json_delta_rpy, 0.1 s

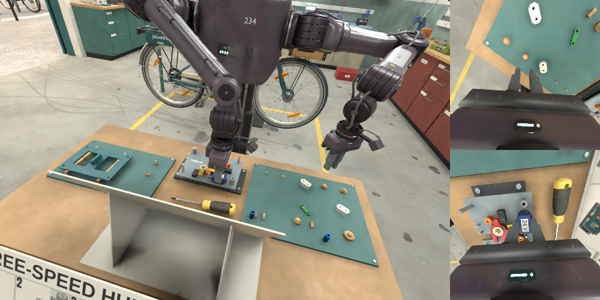R 416 42 52, 0 0 -100, 100 -1 0, 25. L 292 388 96, 0 0 -100, 57 -82 0, 18. Base. Camera 908 144 548, -78 -15 -61, -25 97 8

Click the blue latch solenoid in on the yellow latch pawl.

{"right": {"position": {"x": -0.2, "y": 0.2, "z": -0.5}, "grip": 0.36}}
